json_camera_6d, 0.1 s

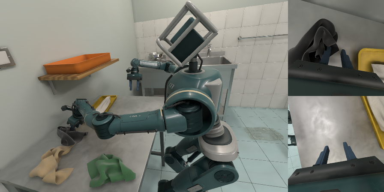R -79 -55 1067, -3 100 1, -96 -3 29, 46. L -436 200 844, -44 74 51, 27 -43 86, 32. Base. Camera 1330, -10 -90 -42
{"right": {"position": [-0.079, -0.055, 1.067], "rotation": [-0.289, 0.003, -0.957, -0.957, -0.034, 0.289], "gripper": 0.046}, "left": {"position": [-0.436, 0.200, 0.844], "rotation": [-0.857, -0.515, 0.014, 0.272, -0.429, 0.861], "gripper": 0.032}, "base": [0.000, 0.000, 0.000]}

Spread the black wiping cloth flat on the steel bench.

{"right": {"position": [-0.079, -0.055, 1.067], "rotation": [-0.289, 0.002, -0.957, -0.957, -0.034, 0.289], "gripper": 0.046}, "left": {"position": [-0.437, 0.197, 0.844], "rotation": [-0.859, -0.512, 0.010, 0.268, -0.433, 0.860], "gripper": 0.032}, "base": [0.000, 0.000, 0.000]}
